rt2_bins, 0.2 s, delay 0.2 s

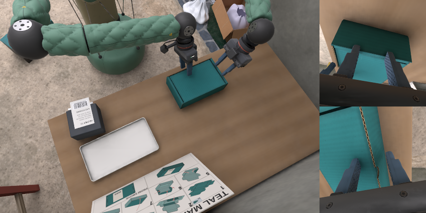R 838 2 65, 34 -5 -94, -93 15 -35, 45. L 927 124 75, -8 -48 -87, 99 -16 -1, 44. Base. Camera 1122 -373 849, -25 21 -94, 59 81 2

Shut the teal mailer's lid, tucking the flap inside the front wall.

0 129 128 141 128 128 128 152 130 128 146 129 128 128 152 128 128 128
